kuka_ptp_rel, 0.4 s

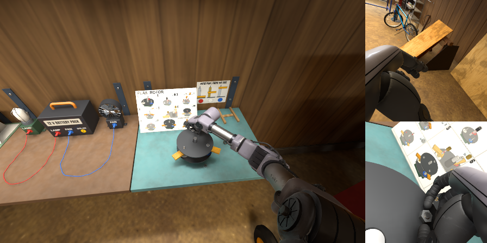R joints 8 50 73 47 -51 3, 485 -653 121, -1 -1 -100, 97 -26 -1, 13, tips 15 27 108, 23 66 110, 5 43 74, -11 40 66, -27 38 60. L joints 46 6 103 -55 -106 98, 538 459 521, 71 41 -57, 50 -87 0, 96, tips 15 12 123, 26 -105 124, 5 -106 125, -16 -106 122, -40 -102 103. Torso joints 578. Base. Head -58 45. Camera 203 -69 854, 37 -60 -71, -85 -53 0

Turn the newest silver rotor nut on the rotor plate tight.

R: PTP_REL {A1 7.22, A2 0.92, A3 -9.22, A4 16.98, A5 -6.19, A6 -31.39}
R: GRIP(5.4)
R: SET_thumb({thumb_x -0.1, thumb_y 4.9, thumb_z -0.1})
R: SET_index({index_x -0.6, index_y -5.2, index_z -0.1})
L: PTP_REL {A1 -0.05, A2 0.02, A3 0.08, A4 0.01, A5 -0.03, A6 -0.04}
